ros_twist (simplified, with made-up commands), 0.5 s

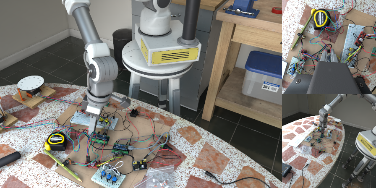R 341 416 39, 24 -4 -97, -36 -93 -5, 10. Camera 313 984 625, -18 -77 -62, -97 22 1

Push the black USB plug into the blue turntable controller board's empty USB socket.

twist: {linear: {x: 0.035, y: -0.009, z: -0.009}, angular: {x: 0.00, y: 0.14, z: -0.03}}
gripper: {position: 0.005}
